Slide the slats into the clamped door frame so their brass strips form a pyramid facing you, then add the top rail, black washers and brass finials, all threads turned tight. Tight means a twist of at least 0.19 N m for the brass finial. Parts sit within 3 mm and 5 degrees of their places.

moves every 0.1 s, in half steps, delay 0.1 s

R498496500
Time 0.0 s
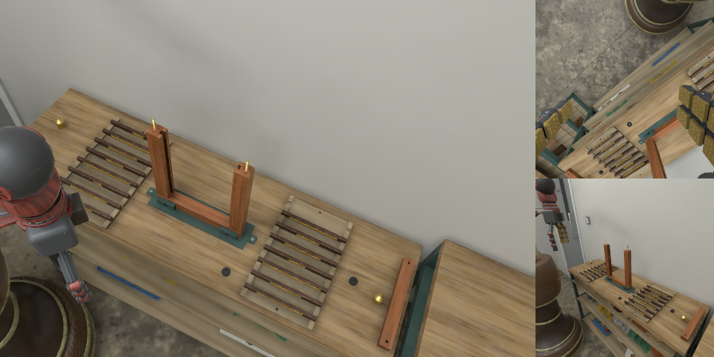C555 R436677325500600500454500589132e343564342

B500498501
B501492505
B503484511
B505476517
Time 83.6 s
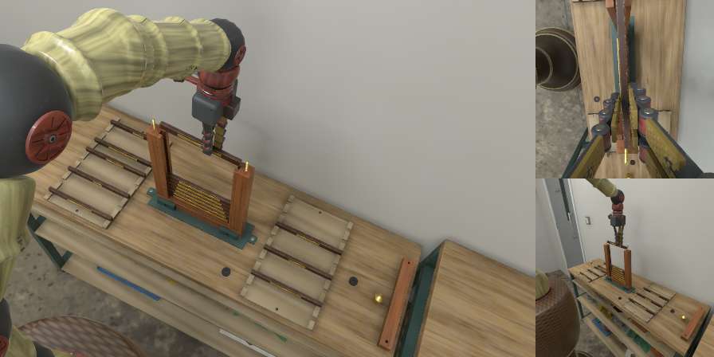C555 R486690399495600502542500591010e449572313

R504504496
R504506496498498496500
R502512498498498494500
R500532498498498494500
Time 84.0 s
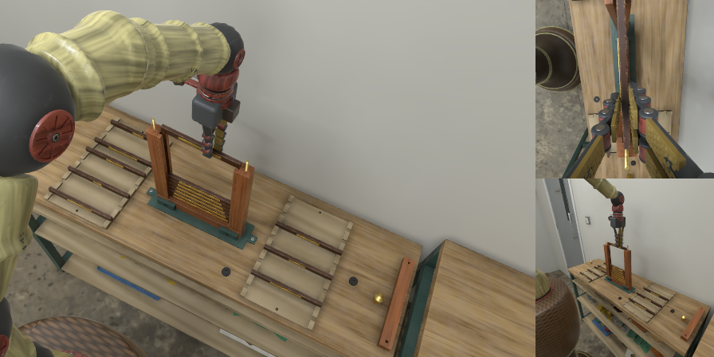C555 R486692399496600501542500591010e449573314

R500560498
R502592498
R502606498
R500612498
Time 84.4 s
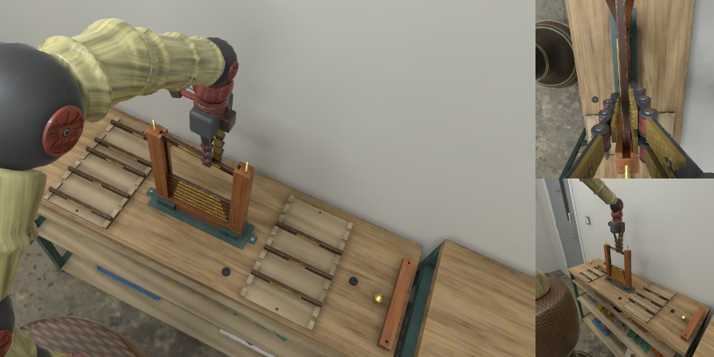C555 R485703399499600500541501591010e450576319

R500610498502502498500
R500596498
R500574498
R500546498
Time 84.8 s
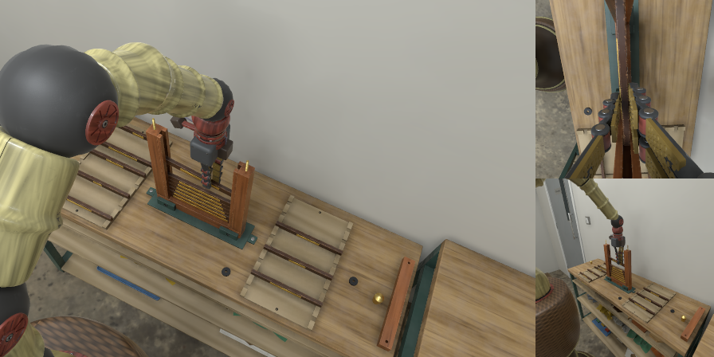C555 R485725399499600500541500591010e454584328

R500524496500500500517
R500508496
R500506496
hold
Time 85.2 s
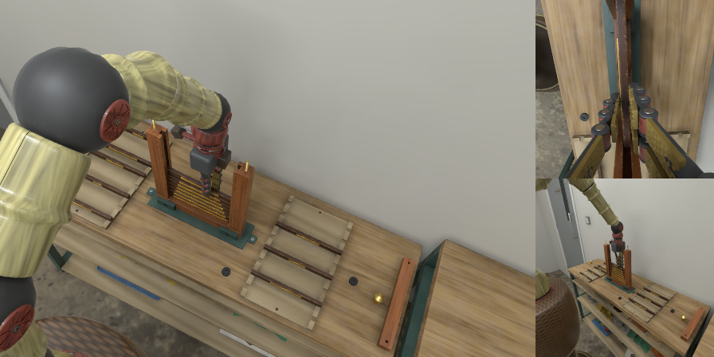C555 R485732399500600500541500591010e455588331

hold
hold
hold
hold
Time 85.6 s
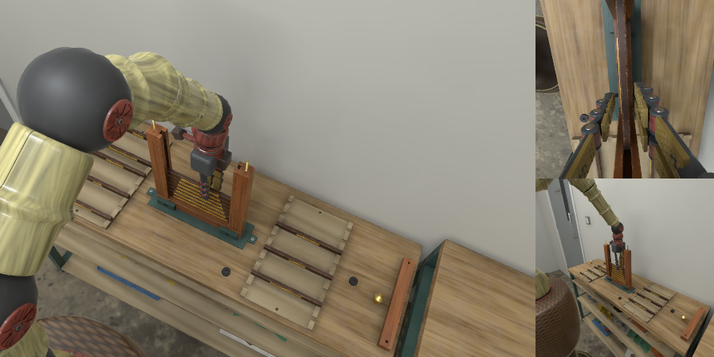C555 R485733399500600500541500591027e456588331

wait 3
R500496498
hold
hold
R500472496
R496450492
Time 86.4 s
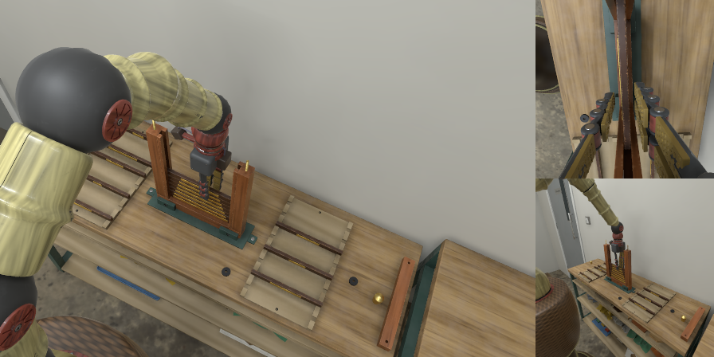C555 R485732399499600500541500591027e455587331

R484442467
R465456436500500500500
R450474413
R440490411
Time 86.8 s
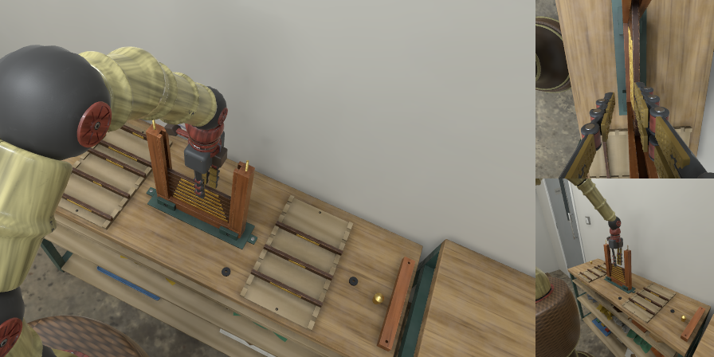C555 R480723391500600501541499591027e449579319

R423508430
R410520464
R402526503
R398530529
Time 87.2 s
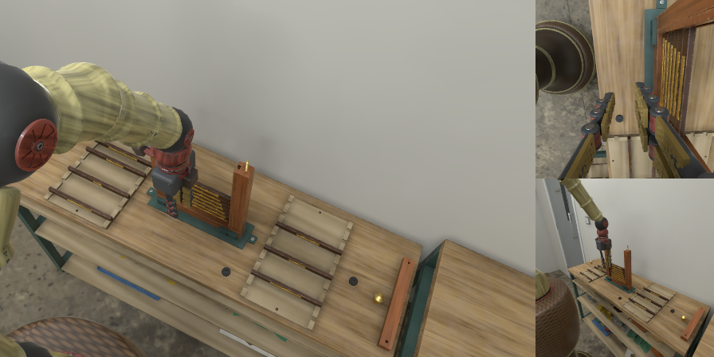C555 R467724379500600501541499591027e444576314

R398532541
R400532543
R402530545
R402530545
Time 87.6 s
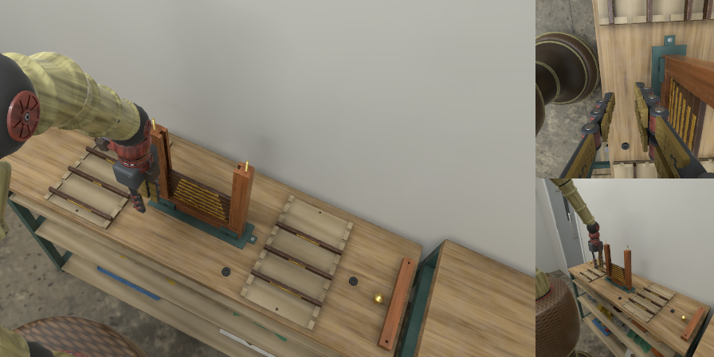C555 R446731387501600500541500591027e436580322

R407534553
R417536564
R432540579
R450540590
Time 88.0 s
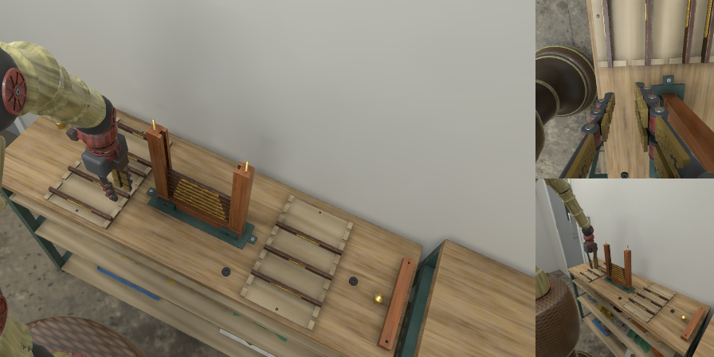C555 R428738397501600500541500591027e429586333

R471540599
R489538604502500500500
R503538604
R511536607
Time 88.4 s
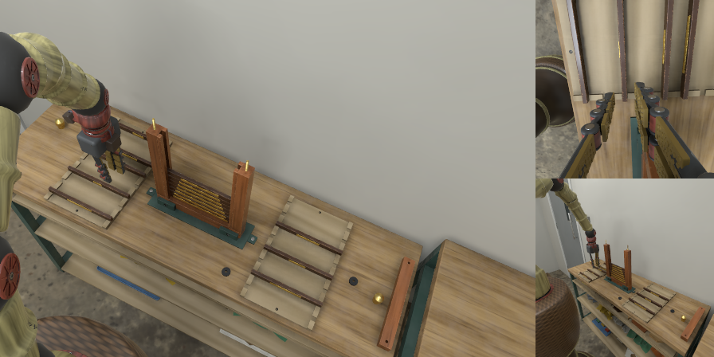C555 R420747417501600499541500591027e425598348

R515534603
R515530595
R512524573
R510516551
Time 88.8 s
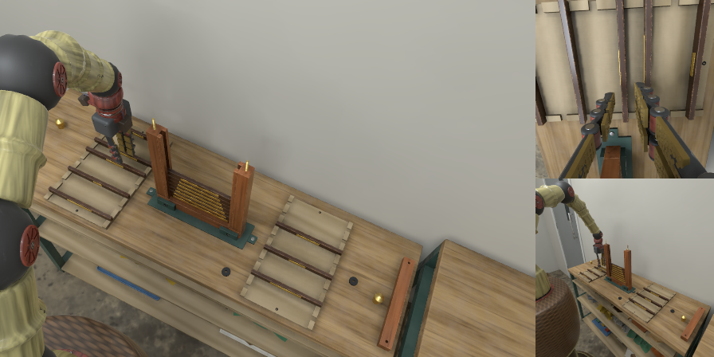C555 R422755438501600499541500591027e426612361

R507506526
hold
hold
hold
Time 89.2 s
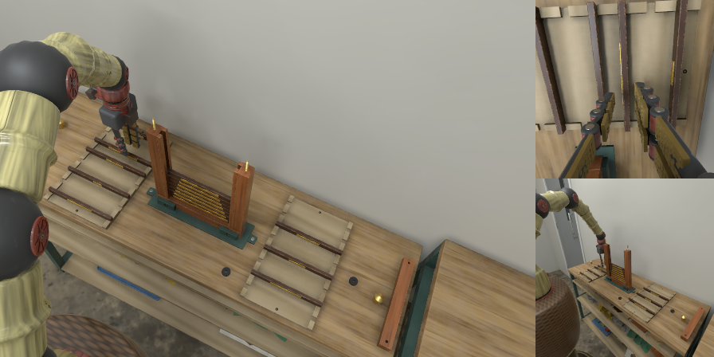C555 R424757445500600500541500591027e426618365

R500508498
R502522500
R502534498
R502536498
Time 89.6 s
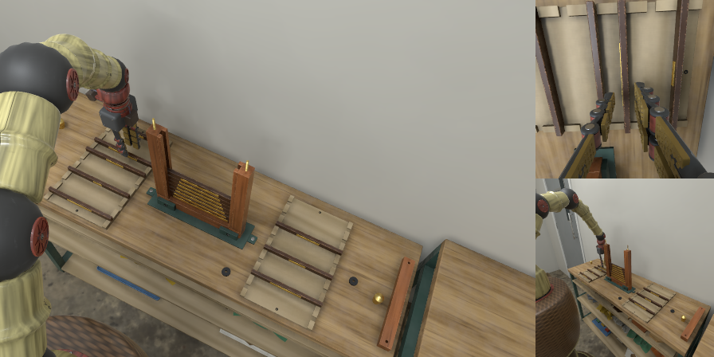C555 R424759445501600500541500591027e426619366

R500530498
R500520498502502500473
R500508496
R502500496
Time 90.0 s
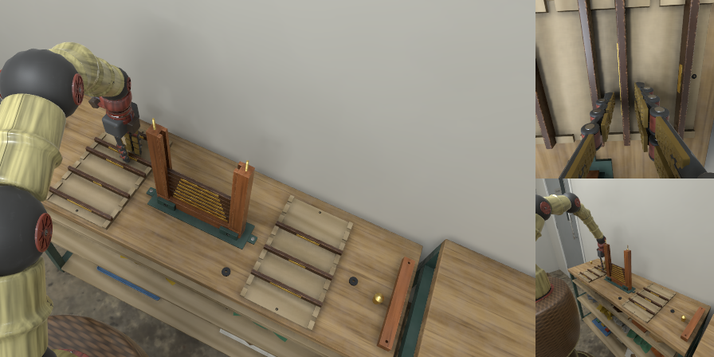C555 R424766445501600500542499591027e426624368

hold
hold
R500498498
hold
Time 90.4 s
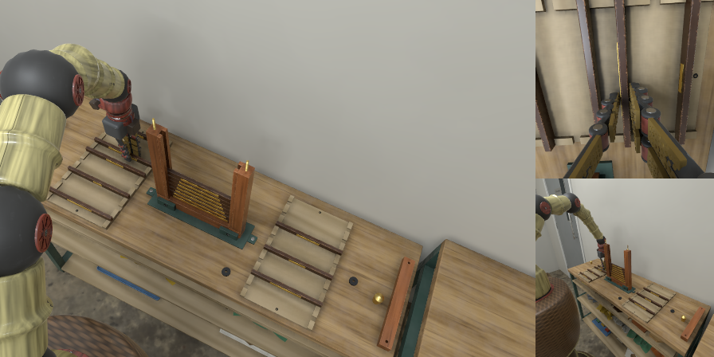C555 R424767445501600501542499591011e427624368

hold
hold
R500472498
R500446496
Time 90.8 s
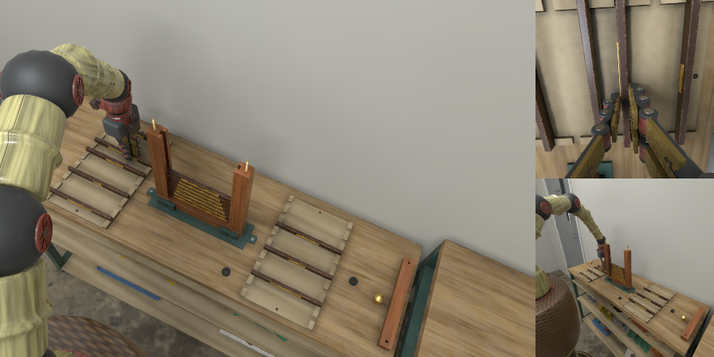C555 R424767445500600501542499591010e426624368

R502412492500500500500
R505394486
R507382484
R507380482
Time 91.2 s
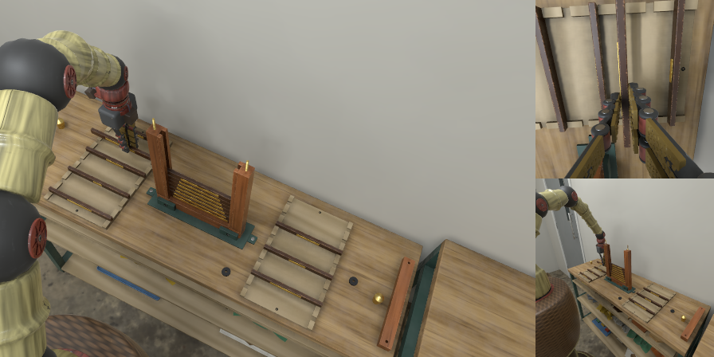C555 R424753444501600501542498591010e427613363

R507380482
R507378482
R509380482
R509380482
